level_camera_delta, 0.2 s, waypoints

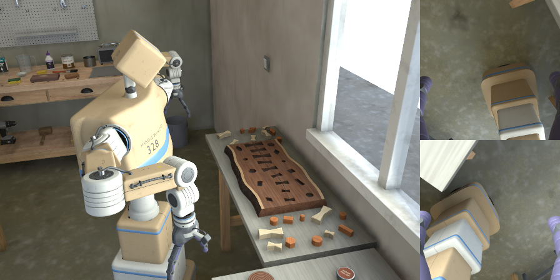R -94 828 859, 0 100 0, -66 0 -75, 126, tips 0 -74 146, 0 74 147. L -210 819 1967, 0 100 0, 91 0 -41, 126, tips 0 75 146, 0 -74 147. Base. Camera 996, -2 45 89, 100 4 0

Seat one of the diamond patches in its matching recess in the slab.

R500500500500500500500t500500500i500500500 L497522501500500500486t500488500i500512500
